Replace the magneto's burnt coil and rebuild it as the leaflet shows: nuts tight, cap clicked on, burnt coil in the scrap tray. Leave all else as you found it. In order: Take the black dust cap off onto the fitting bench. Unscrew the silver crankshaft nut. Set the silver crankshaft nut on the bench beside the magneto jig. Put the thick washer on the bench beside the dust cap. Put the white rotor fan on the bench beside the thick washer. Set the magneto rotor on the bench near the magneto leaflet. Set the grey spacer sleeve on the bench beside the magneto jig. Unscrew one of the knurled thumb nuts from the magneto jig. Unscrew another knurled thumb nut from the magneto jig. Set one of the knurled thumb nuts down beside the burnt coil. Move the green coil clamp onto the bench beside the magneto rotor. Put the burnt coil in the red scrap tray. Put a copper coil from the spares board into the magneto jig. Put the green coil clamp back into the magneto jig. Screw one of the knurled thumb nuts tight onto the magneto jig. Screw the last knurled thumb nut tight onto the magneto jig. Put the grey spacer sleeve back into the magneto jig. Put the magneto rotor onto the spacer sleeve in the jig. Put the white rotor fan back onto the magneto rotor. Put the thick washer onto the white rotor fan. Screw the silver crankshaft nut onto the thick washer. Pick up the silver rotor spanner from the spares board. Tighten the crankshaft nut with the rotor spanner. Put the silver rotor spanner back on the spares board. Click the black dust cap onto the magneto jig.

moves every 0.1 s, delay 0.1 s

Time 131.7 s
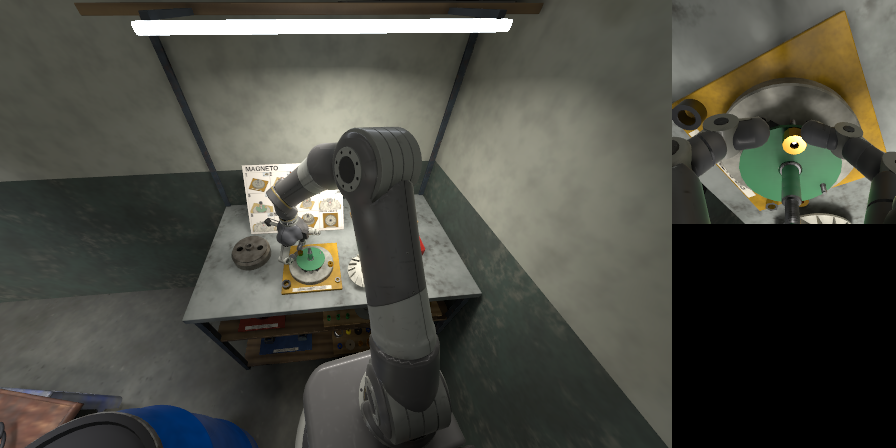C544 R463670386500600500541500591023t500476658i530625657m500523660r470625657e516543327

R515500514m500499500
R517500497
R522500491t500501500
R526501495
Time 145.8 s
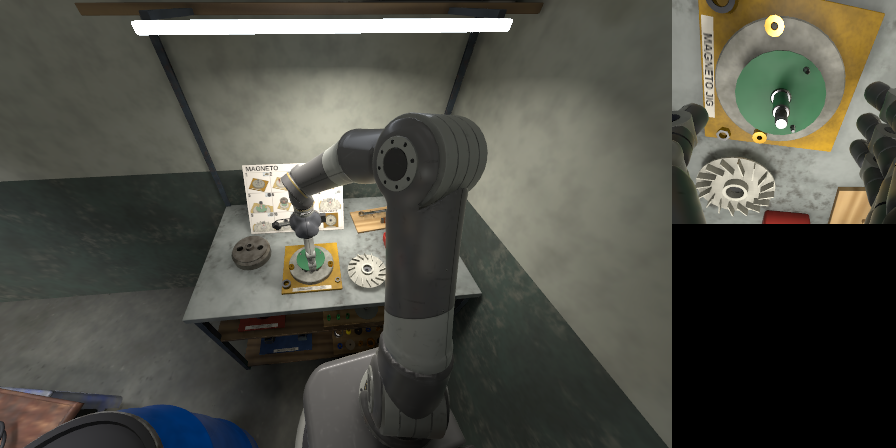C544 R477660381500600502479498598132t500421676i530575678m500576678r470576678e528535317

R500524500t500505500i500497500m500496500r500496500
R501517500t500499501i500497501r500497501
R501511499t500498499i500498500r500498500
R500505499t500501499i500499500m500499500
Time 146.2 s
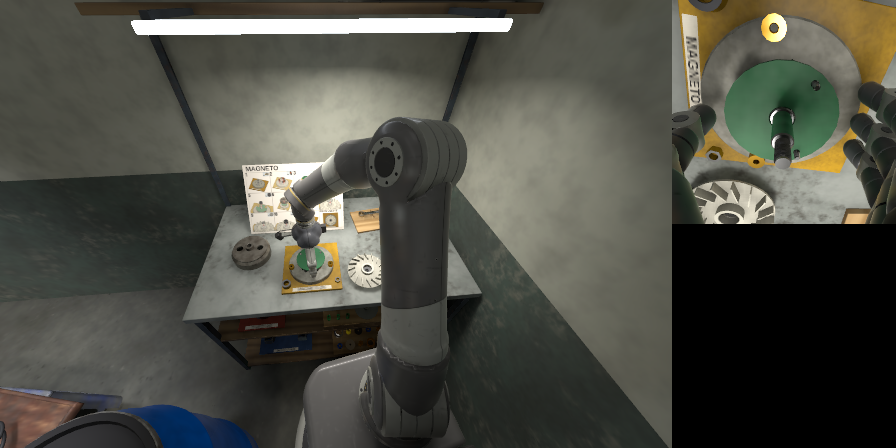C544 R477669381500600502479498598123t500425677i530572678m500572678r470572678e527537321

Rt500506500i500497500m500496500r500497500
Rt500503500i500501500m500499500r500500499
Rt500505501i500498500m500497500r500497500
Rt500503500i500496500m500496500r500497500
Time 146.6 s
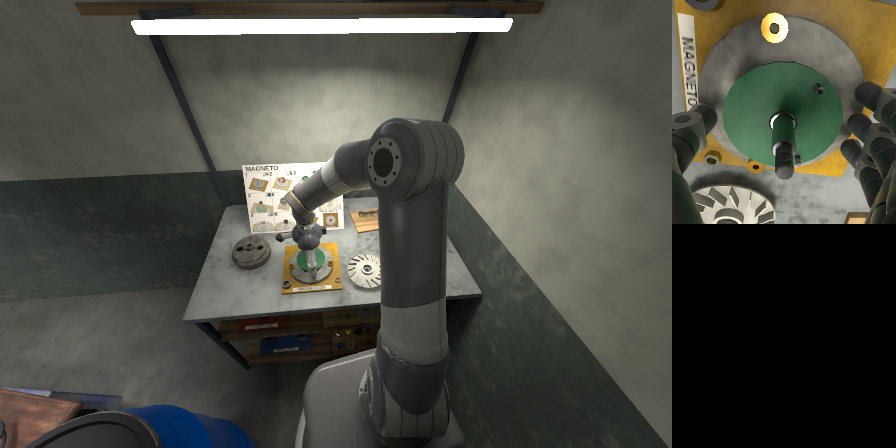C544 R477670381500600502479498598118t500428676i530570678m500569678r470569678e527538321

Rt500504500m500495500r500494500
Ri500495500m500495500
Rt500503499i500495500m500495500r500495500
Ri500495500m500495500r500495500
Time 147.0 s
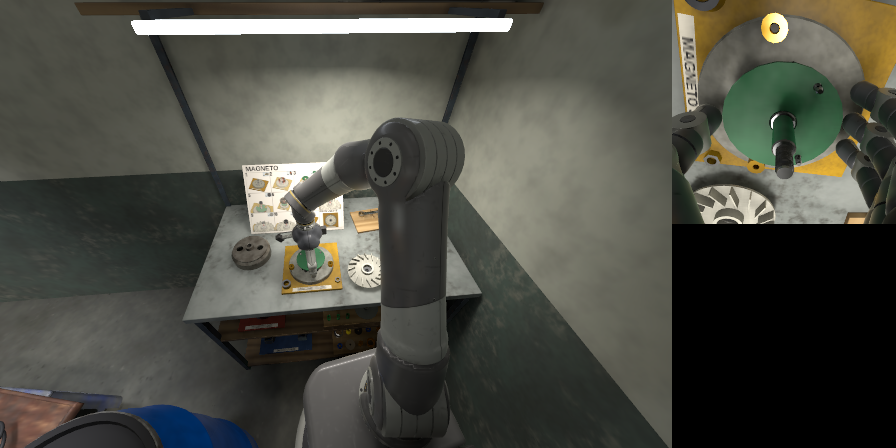C544 R477670381500600502479498598109t500432676i530564678m500564678r470564678e527538321

Rt500503500i500495500m500495500r500494500
Rt500503500i500495500m500495500r500495500
Rt500499500i500495500m500499500r500495500
Ri500495500r500495500
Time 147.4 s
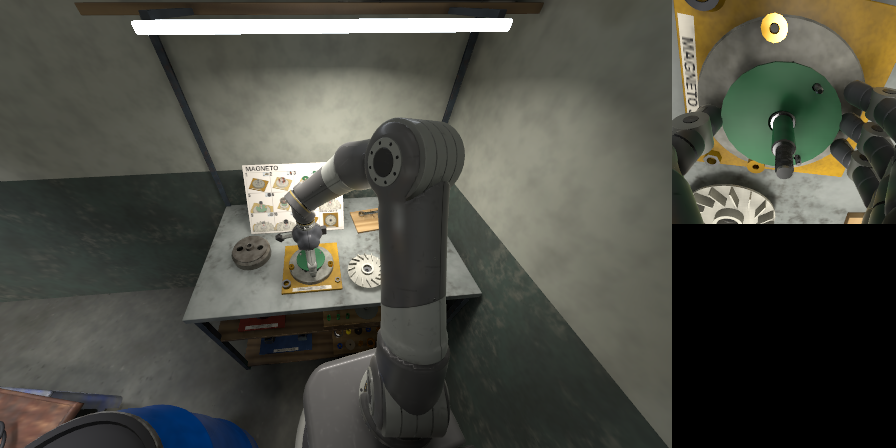C544 R477670381500600502479498598105t500433676i530558678m500561678r470558678e527538321

Rt500499500i500495500r500495500
Ri500495500r500495500
R500500500i500495500r500495500
Ri500495500r500499500
Ri500495500
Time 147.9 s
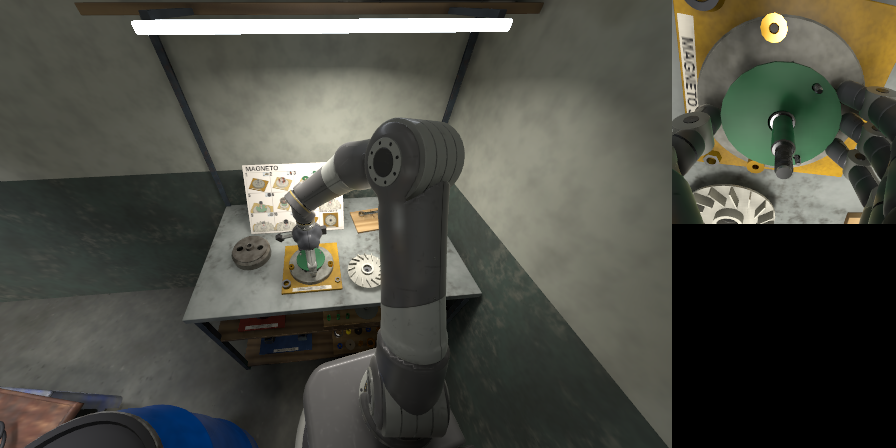C544 R477670381500600502479498598106t500431676i530552678m500561678r470553678e527538321

Rt500509500i500499500m500498500r500498500
Rt500515500i500496500m500494500r500494500
Rt500521500i500492500m500491501r500491500
Rt500520500i500490499m500490500r500490499
Rt500520500i500488499m500489500r500488499
R500498500
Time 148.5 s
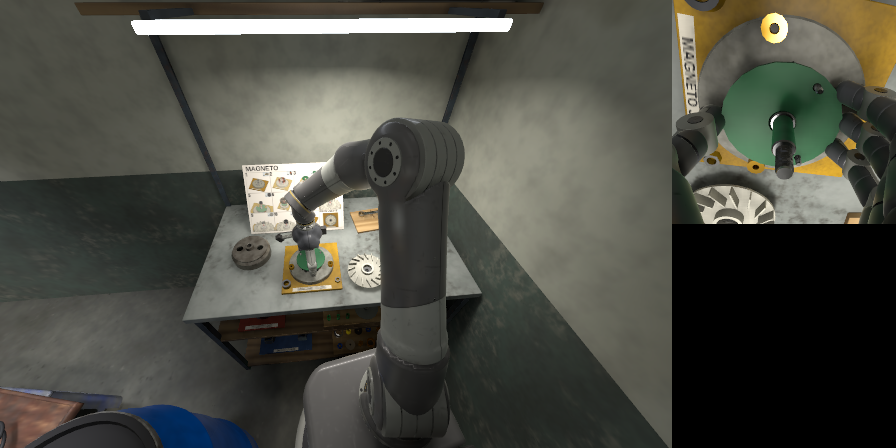C544 R477670381500600502479498598101t500435676i530552678m500560678r470552678e527538321

R500495500i500489499
R500487500
R500477500
R501464500
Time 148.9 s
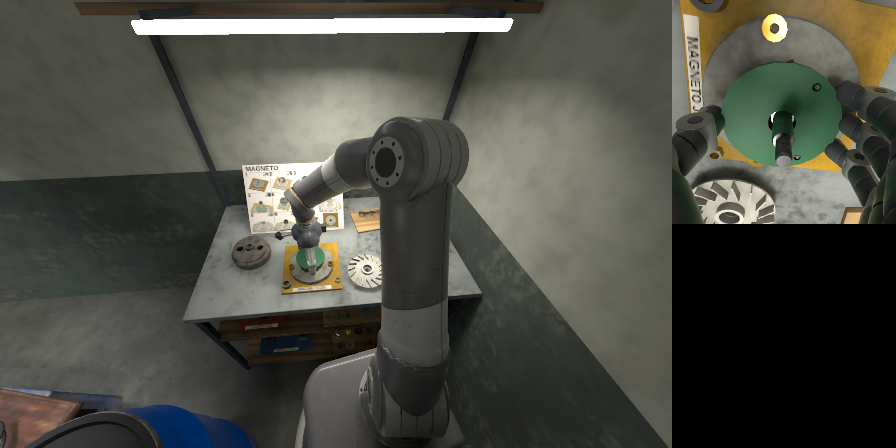C544 R477664381500600502479498598101t500435676i530552678m500560678r470552678e527536318

R499457501
R488460503
R476470506499500500500
R464487509
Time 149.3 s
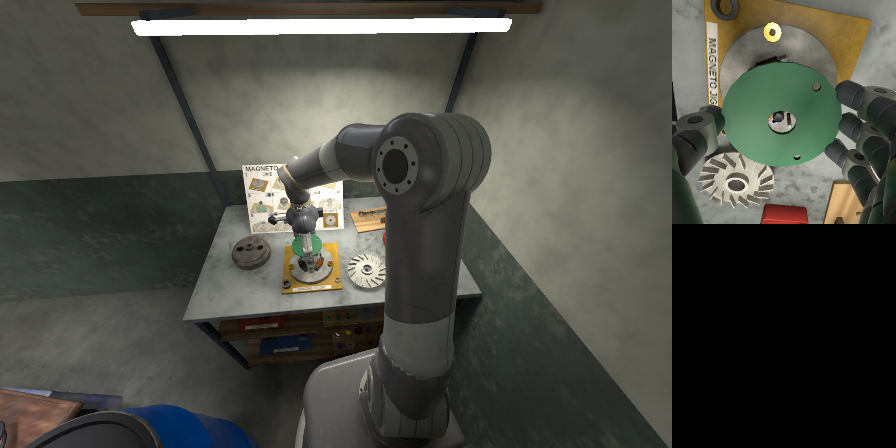C544 R472647382499600502479498598101t500435676i530552678m500560678r470552678e526533312

R457501511
R454507512e482518530
R454507511e480519528
R455507511e477520525
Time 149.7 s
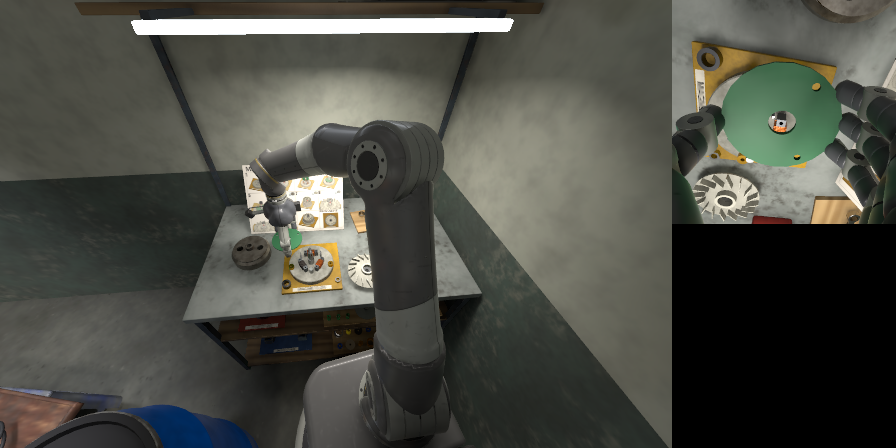C544 R452649387500600501479499598101t500435676i530552678m500560678r470552678e518540324

R454507511
R454507511
R454507511
R455507511
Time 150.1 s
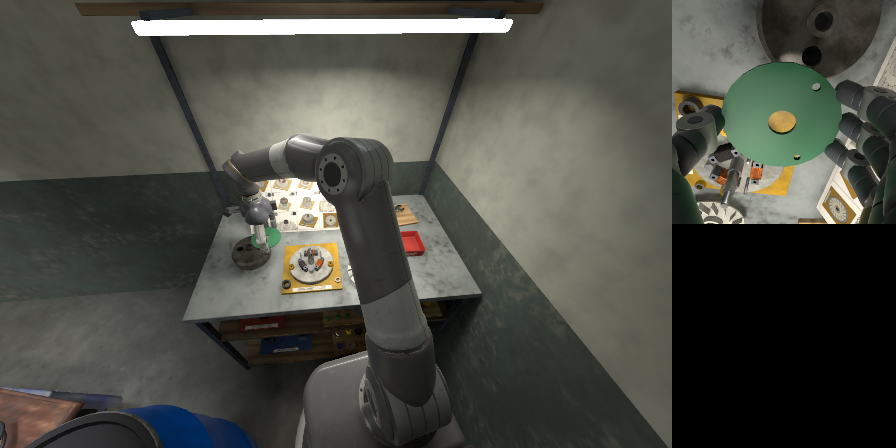C544 R432652392500600501479499598101t500435676i530552678m500560678r470552678e505551333

R456508511
R464516509
R473525506
R486528504
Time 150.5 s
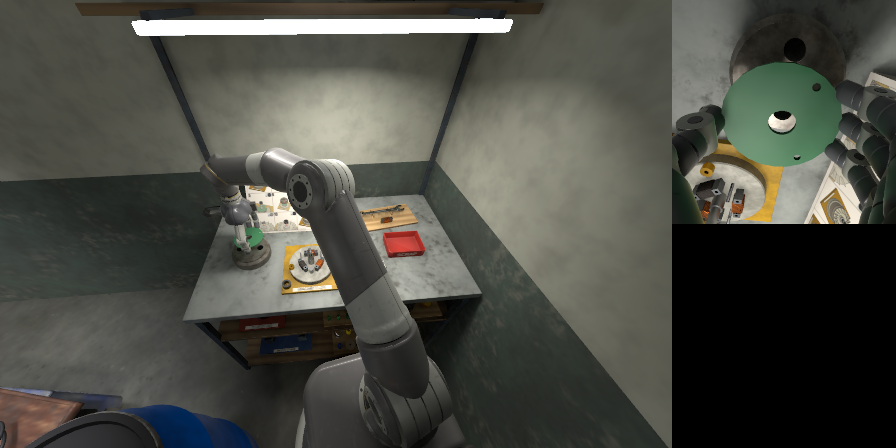C544 R415660396500600501479499598101t500435676i530552678m500560678r470552678e492564339

R496526501
R501519500
R502512500
R501506500
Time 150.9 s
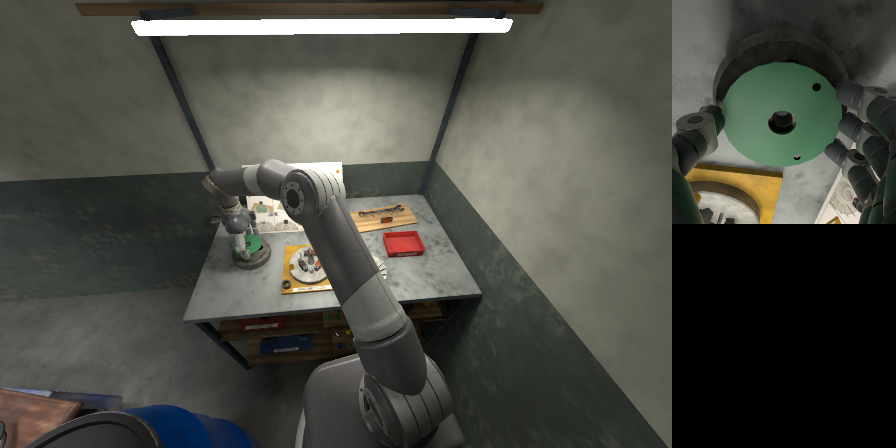C544 R414669396500600502479498598101t500435676i530552678m500560678r470552678e490567341

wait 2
Rt500515500i500492500m500492500r500492500
Rt500505500i500497500m500497500r500497500
Rt500499500i500501500m500501500r500501500
Rt500498500i500502500m500502500r500502500
Rt500497500i500504500m500504500r500504500
R500498500t500496500i500504500m500504500r500504500
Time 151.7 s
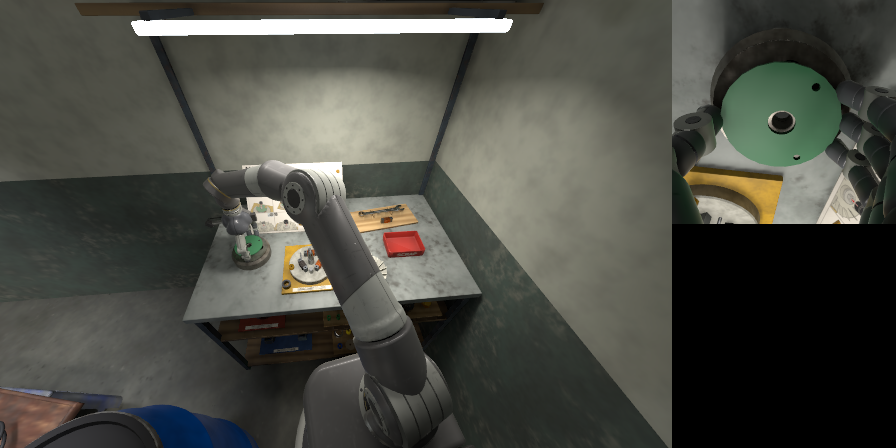C544 R414669396500600502479498598105t500433675i530553678m500562678r470554678e491567341

R500496500t500490500i500517500m500511500r500517500
R500492500t500490500i500518500m500511500r500517500
R500486500499500500500t500494500m500507500
R501482500t500499500
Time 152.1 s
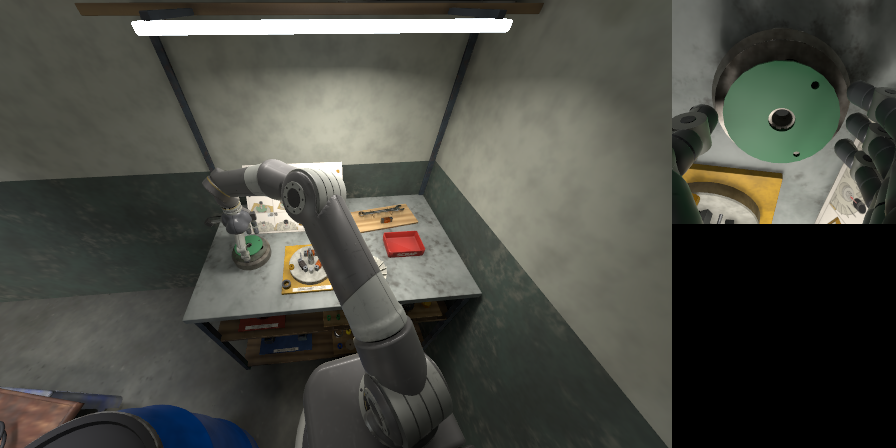C544 R414667396499600502479498598124t500424676i530569678m500572678r470570678e491566340

R501485500499500500500
R500490500
R500496501499500499500
R500499500
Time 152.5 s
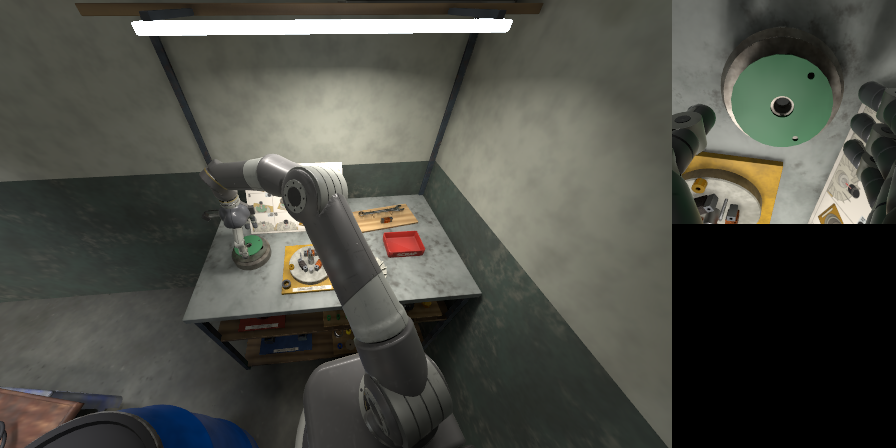C544 R414661396499600500479499598124t500425676i530573678m500573678r470572678e491565339

Re502502503
hold
hold
Rr500501500
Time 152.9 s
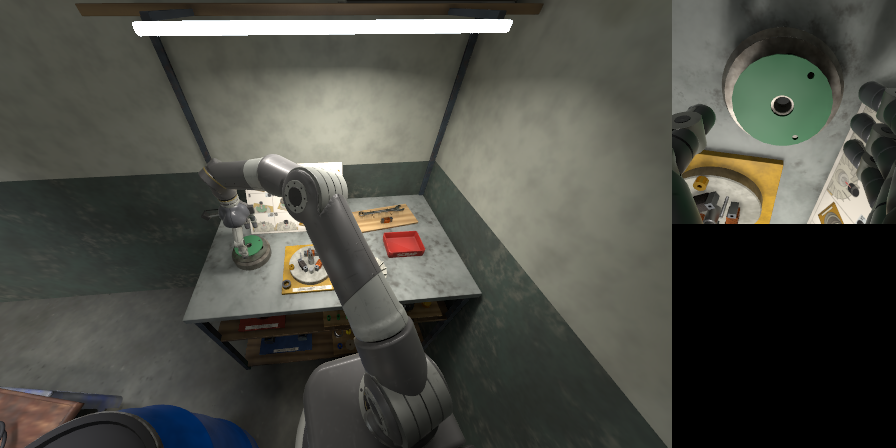C544 R414661396500600500479500598124t500425676i530573678m500573678r470572678e491566340

Rt500497501i500509499m500503501r500509499
Rt500491502i500520496m500509501r500523496
Rt500486501i500538488m500514501r500541486
Rt500486500i500537485m500514500r500539483
Rt500491499i500529485m500509499r500527485
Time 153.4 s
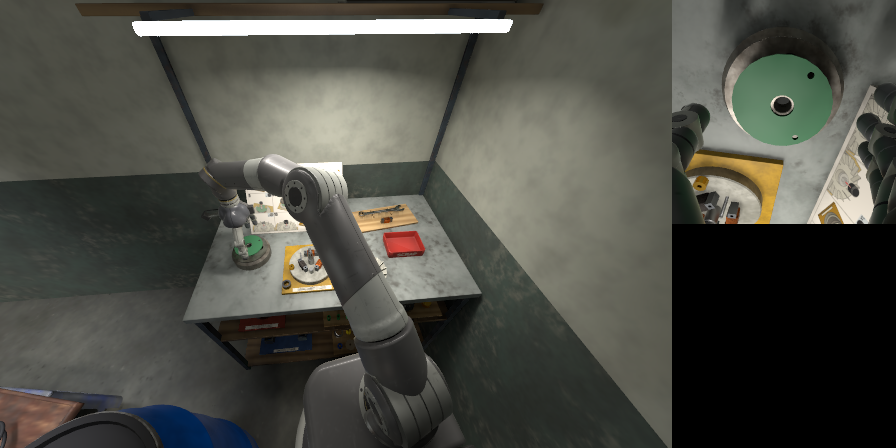C544 R414661396500600500479500598146t500415677i530600672m500585679r470602671e491566340

Rt500495499i500514491
Ri500509493r500507495
Ri500506495r500505496
R500499500t500504500m500496500
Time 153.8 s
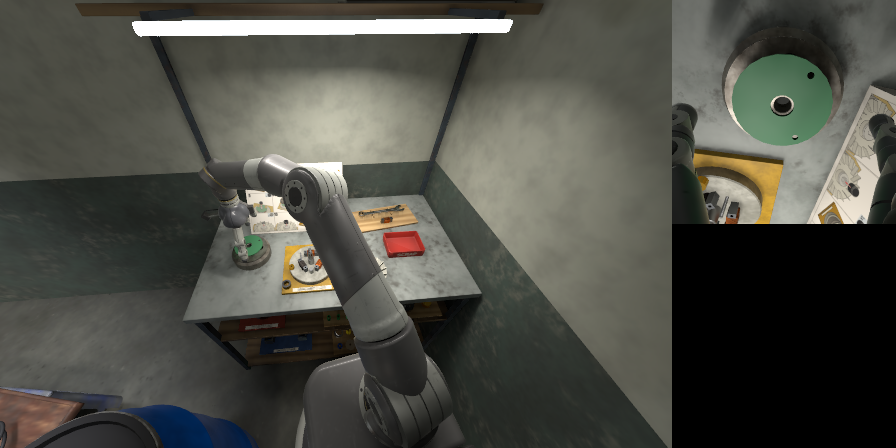C544 R414661396500600500479500598152t500408676i530622659m500591678r470623658e491566340

R500495500t500512500m500488500
R501489500m500488500
R505481498500499500500t500510499m500489499
R511476496500498500500t500508499m500489499
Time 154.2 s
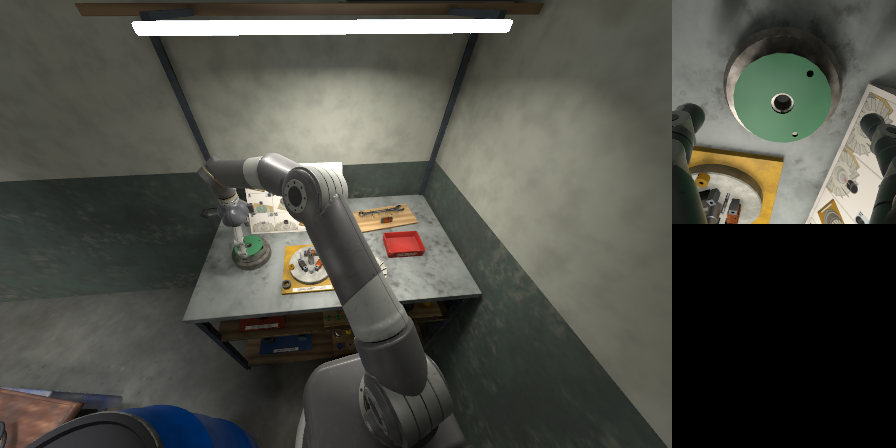C544 R415657396500600500478500598137t500418677i530625657m500579678r470625657e492563339

R523480491500495500500t500507500m500489500
R534488487500493500500t500506500m500488500
R539493485500492500500t500507500m500487500
R540496484499492500500t500507500m500488500
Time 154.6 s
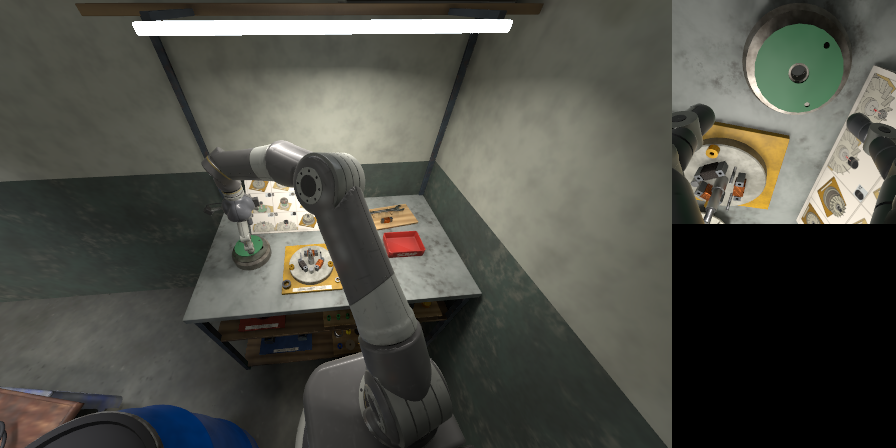C544 R426650392500600501470499595116t500426676i530625657m500565678r470625657e504552333

R540497484499492500500t500508499m500488500
R541497485499491499500t500508499m500488500
R540497484499491499500t500509499m500488500
R540497484499492500500t500509500m500495500
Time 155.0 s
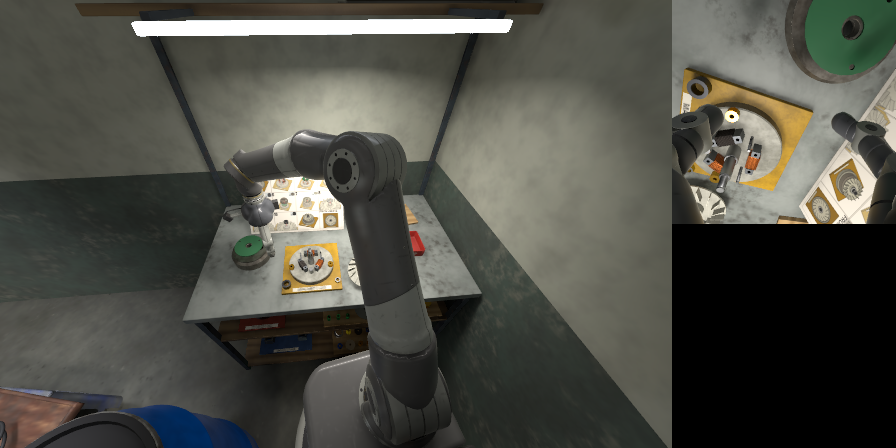C544 R444649385500600501457499590093t500435676i530625657m500551678r470625657e516541325

R540497485499492500500t500510500m500495500e525484479
R539498485500492499500t500510500m500496500e522486478
R536503486500493499500t500510500
R531509488499494499500t500511500
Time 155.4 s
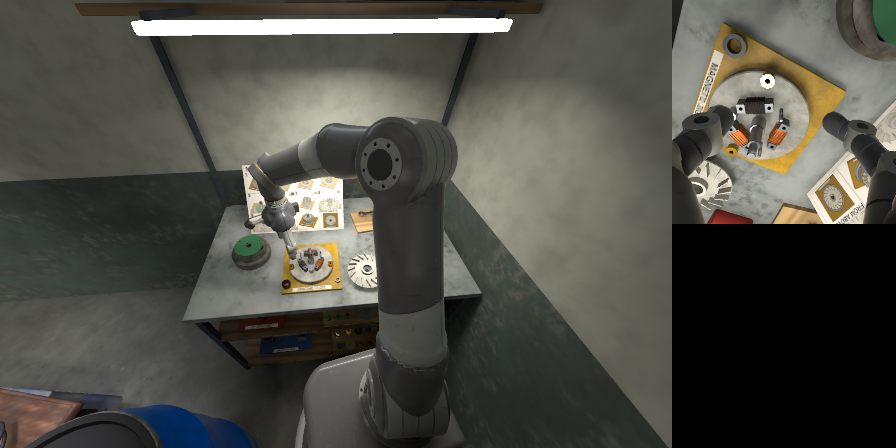C544 R462648378499600501446499584076t500445676i530625657m500545678r470625657e526534314

R520514493499496499500t500502500i500499501m500496500r500499501
R508516497t500505500i500495504m500489499r500495504
R502511499t500501500i500499500m500499500r500500501
R500504500t500507500i500498501m500495499r500499501
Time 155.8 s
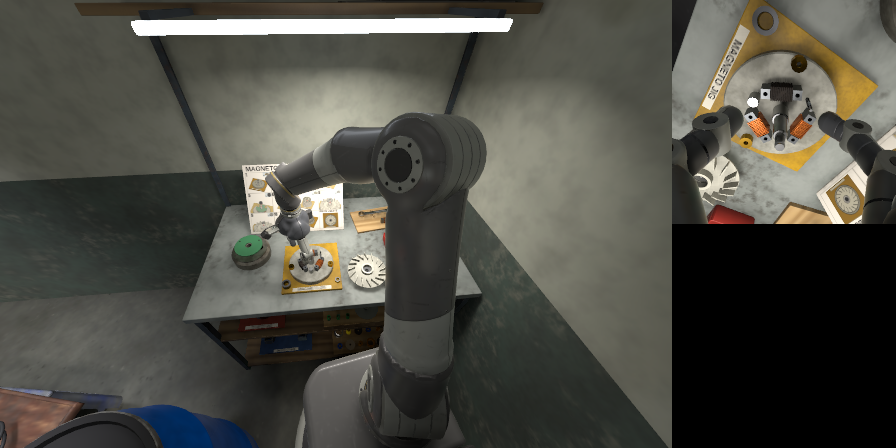C544 R469654375500600500442500582063t500451676i530622659m500538678r470622659e528534314

Rt500503500i500503497m500506500r500503498
R500500500
Ri500502499m500505501
hold
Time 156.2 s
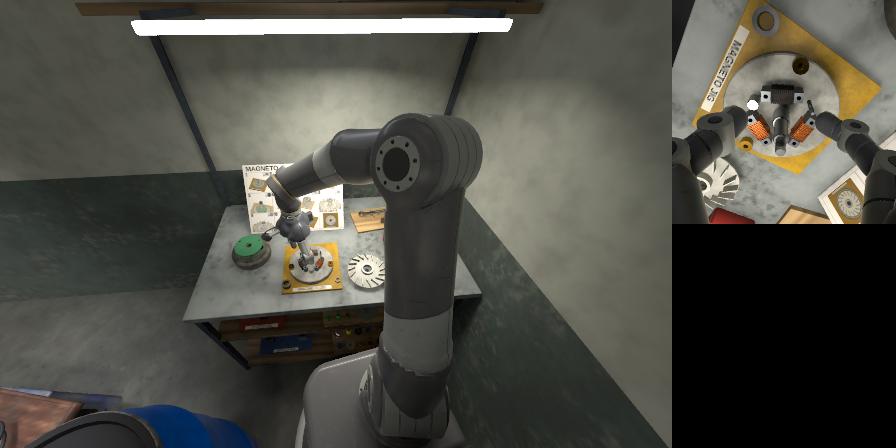C544 R469654375500600500442500582063t500455676i530624657m500541678r470625657e528534314

hold
R500505500
R500511500
R500521500
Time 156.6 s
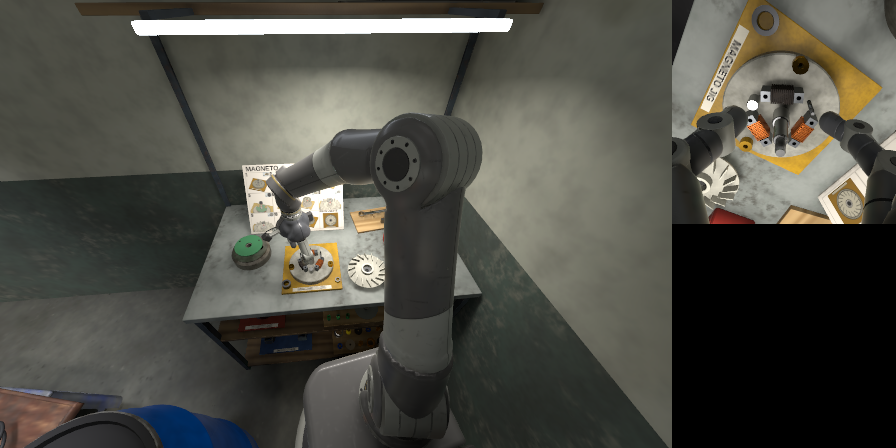C544 R469656375500600500442500582065t500455676i530624657m500543678r470625657e527534315

R500529500
R500529500
R500523500500500501500
R500516499
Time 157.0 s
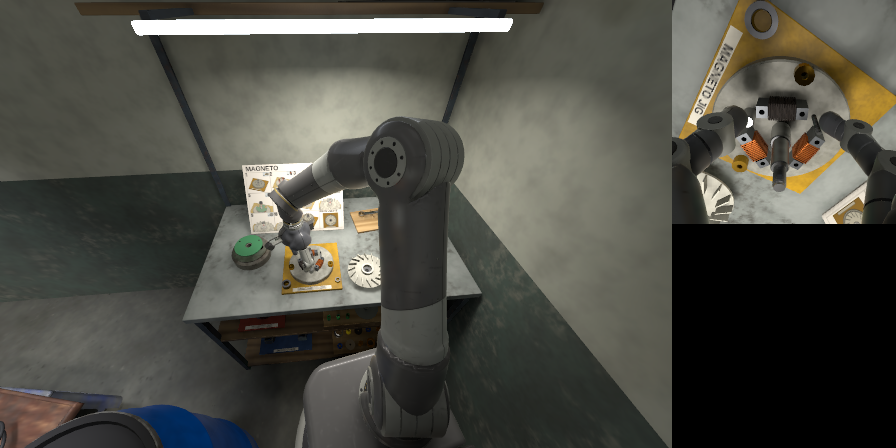C544 R469668375500600500442500582065t500455676i530624657m500543678r470625657e526538322

R501511500
R500506500
R500502500
hold
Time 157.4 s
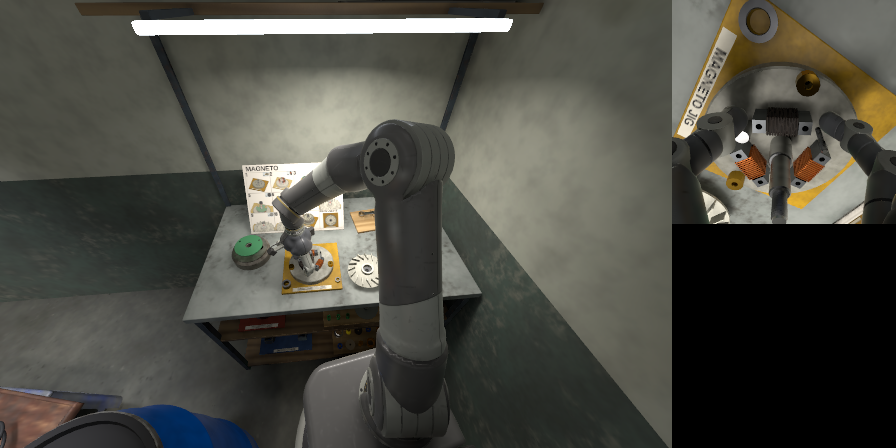C544 R469672375500600500442500582065t500455676i530624657m500543678r470625657e525540324

hold
Rt500505500m500495500
hold
Rm500495500
Rt500505500m500495500
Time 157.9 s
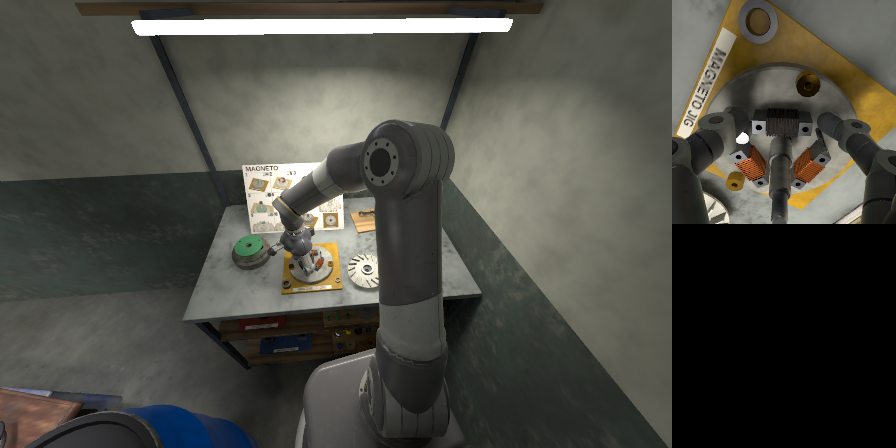C544 R469672375500600500442500582059t500457676i530624657m500539678r470625657e525539324

Rt500505500m500494500
Rt500505500m500494500
Rt500505500m500494500
Rt500503499m500496499
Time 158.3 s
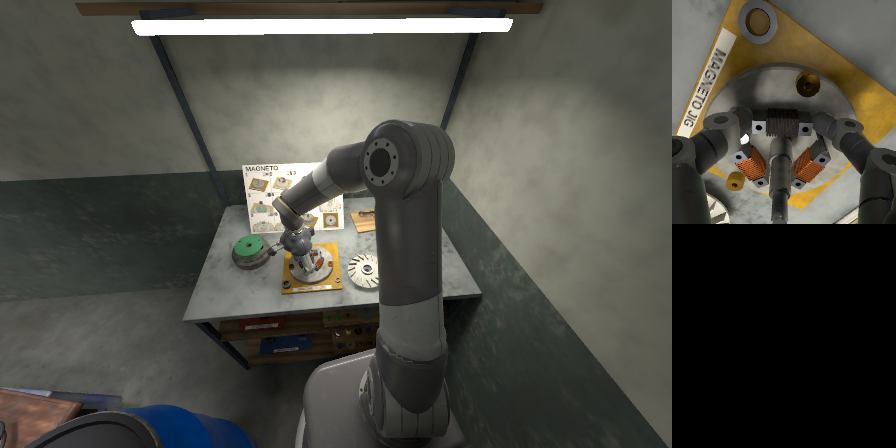C544 R469672375500600500443500582051t500460676i530624657m500534679r470625657e525539324

Rt500507498i500496503m500489497r500497503
Rt500512497i500493506m500482494r500493506
R501495500t500514497i500493506m500480494r500491508
R501487500t500514497i500492506r500492507
R500474500i500492506r500492506
R500461500i500492506r500492506
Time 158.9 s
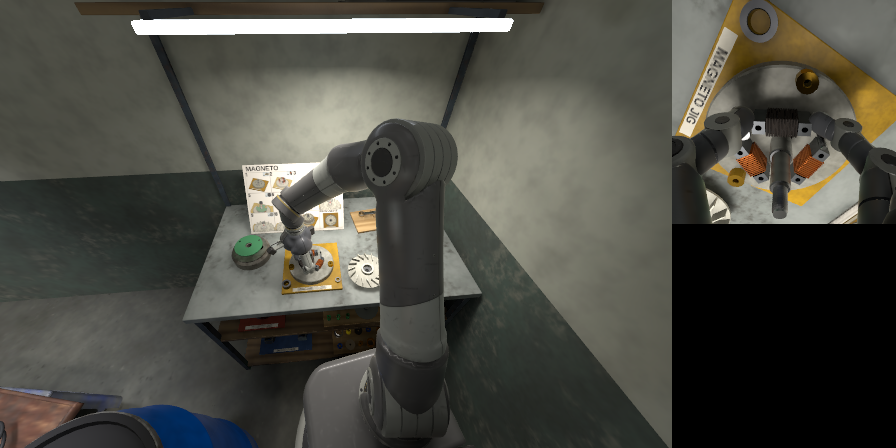C544 R469668375500600500442500582048t500461676i530615665m500533678r470616664e526537320

R507456500500496499500i500492505r500494504
R520458499500490499500i500492505
R534470500499486500500i500493504
R546486503499482500500i500492504r500497502
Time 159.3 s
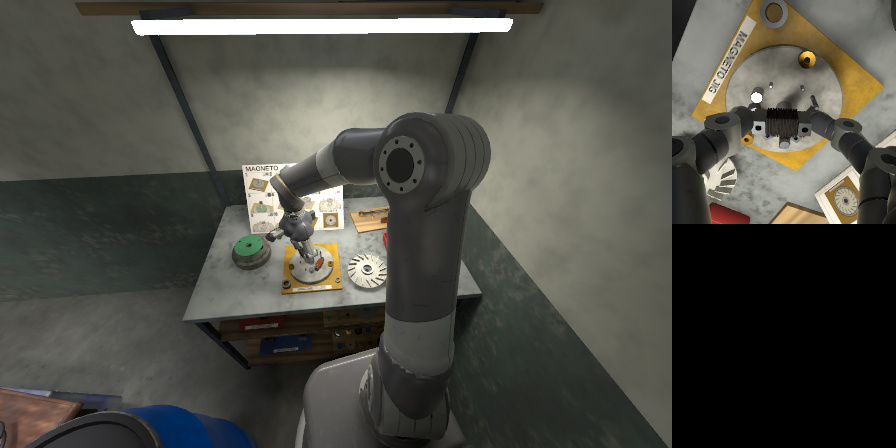C544 R475650375500600501434499575048t500461676i530606671m500533678r470608670e531531307

R551498508499482500500r500495503e518495488
R552504512499486500500i500494503
R552507515499489499500i500494503r500498501
R550508517500491499500r500498501
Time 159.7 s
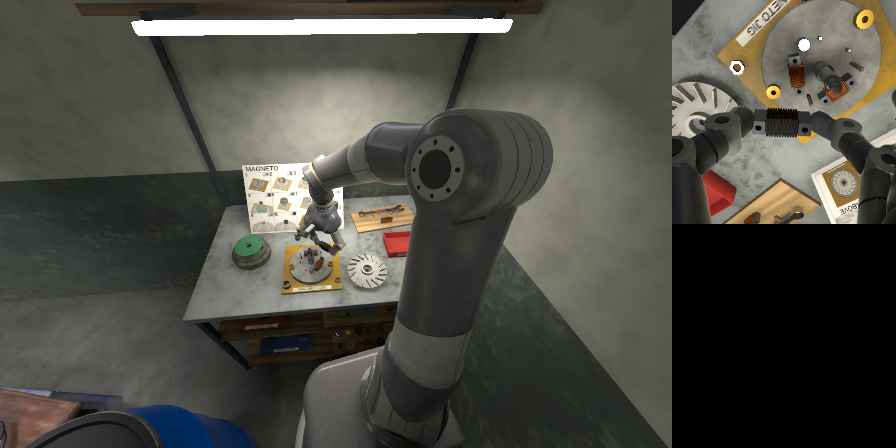C544 R497649379499600500418499557048t500461676i530599674m500533678r470604673e538530304

R549509519500492499500
R549509520500493499500
R548510521500493499500r500498501
R548510521501494500500
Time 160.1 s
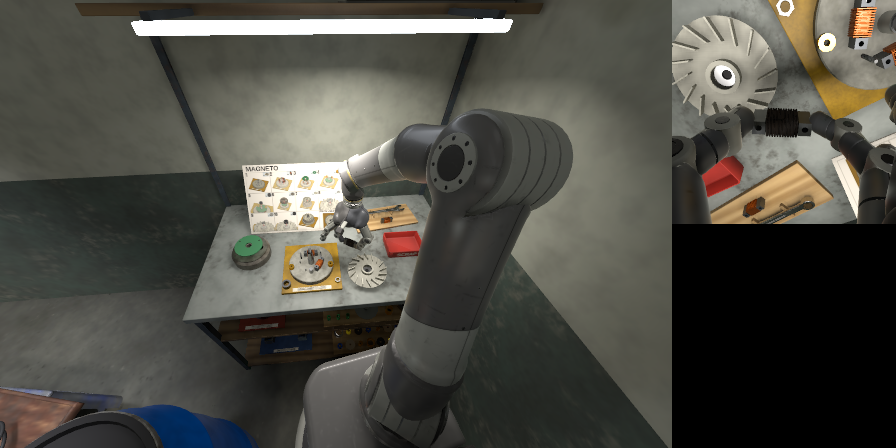C544 R519653387500600500411500546048t500461676i530595676m500533678r470603673e545532308

R548511520501495500500e524511513
R548511521500495499500r500498501
R548511521500494499500
R547511521501494500500
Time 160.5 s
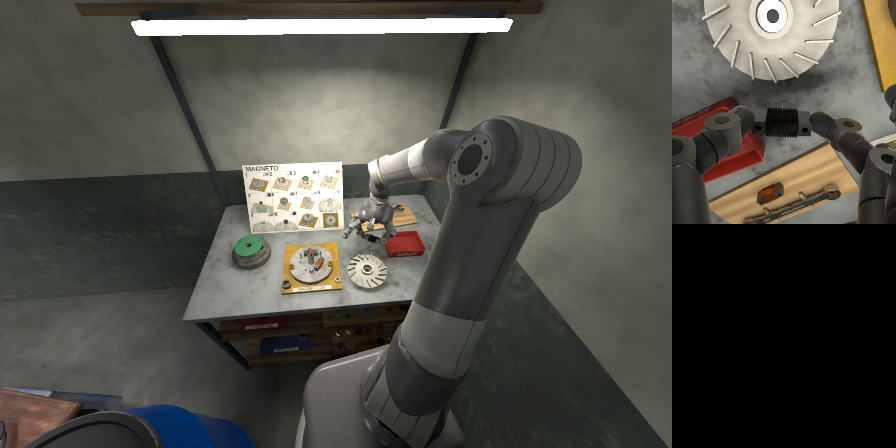C544 R541658397500600499408500538048t500461676i530595676m500533678r470601674e556538315

R548510521501495500500
R548510521500494499500
R542510519500495499500
R535508516501496499500
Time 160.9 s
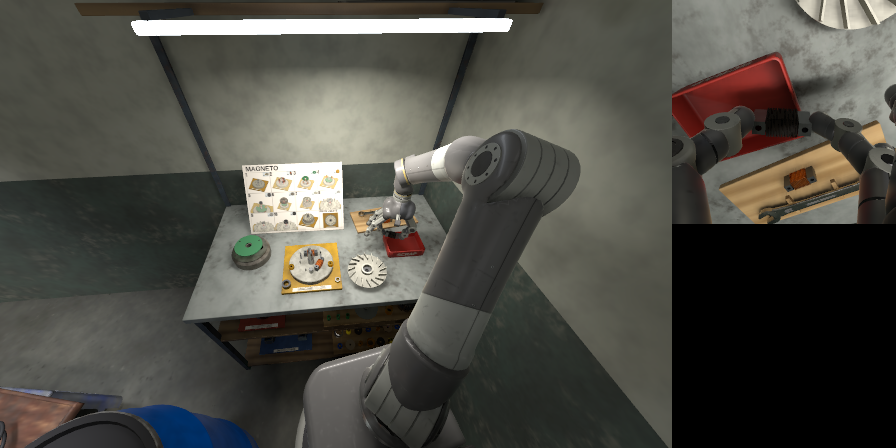C544 R562663406499600499404500529048t500461676i530595676m500533678r470600674e566545322

R524505511501497499500
R513503506
R504501502
hold
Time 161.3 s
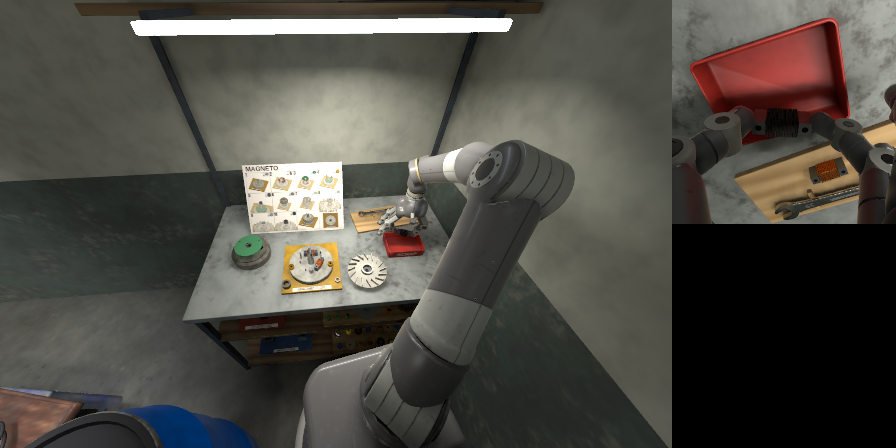C544 R571666410500600500403500526048t500461676i530595676m500533678r470600674e569549324

hold
hold
R500504500
R501509500
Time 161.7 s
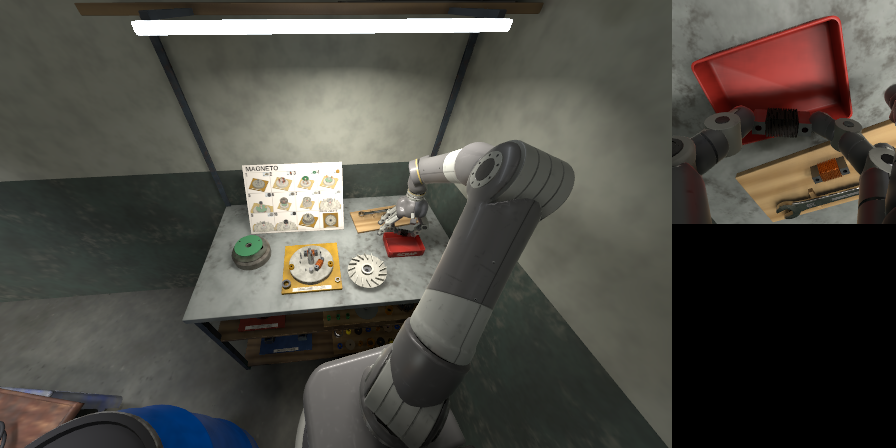C544 R571666410500600500403500526048t500461676i530595676m500533678r470600674e569549324

R501516500
R500521500500501500500
R500522500
R500519499
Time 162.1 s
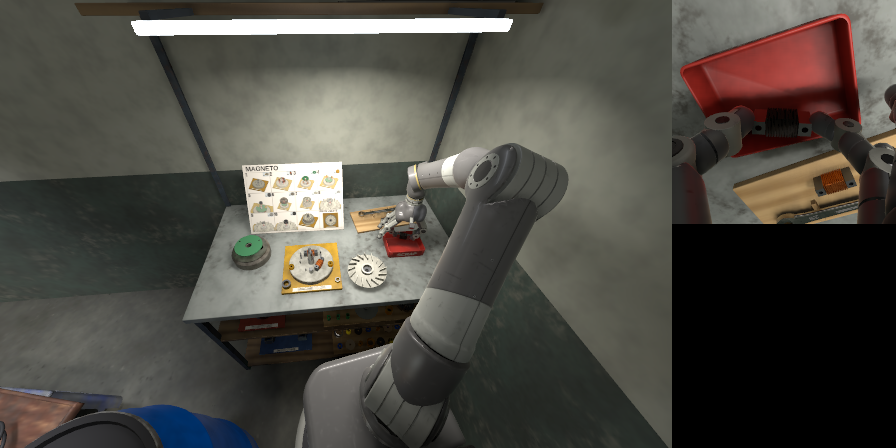C544 R572674410500600500404500527048t500461676i530595676m500533678r470600674e571552328

R500513499
R500509500
R500505500
hold
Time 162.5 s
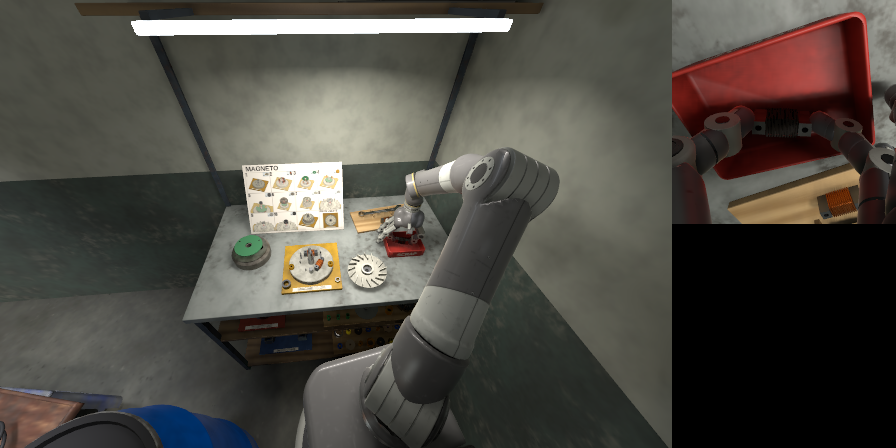C544 R572680410500600500404500527048t500461676i530595676m500533678r470600674e571554329

hold
hold
Rt500510498m500485497r500499500
R500499500t500503499m500495499
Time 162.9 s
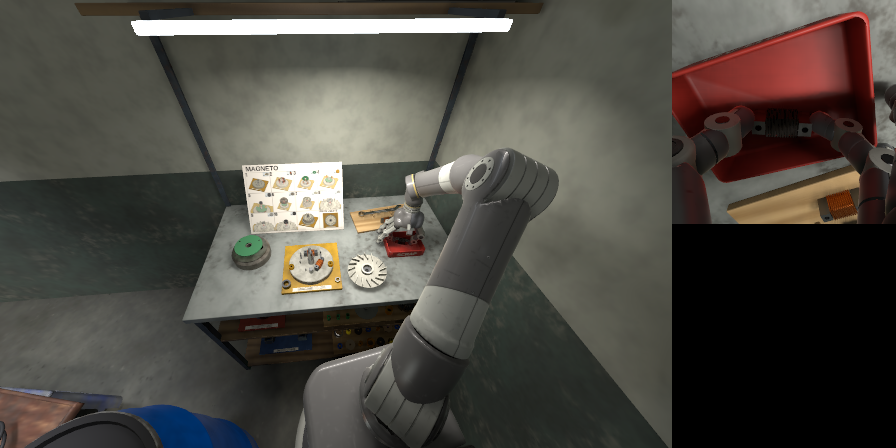C544 R572680410500600500404500527048t500461676i530595676m500533678r470600675e571554329

R500498500t500499500m500501500r500501500
R500498500t500498500m500502500r500501500
R500497500t500497500m500503500
R500493500t500496500m500504500e503499496
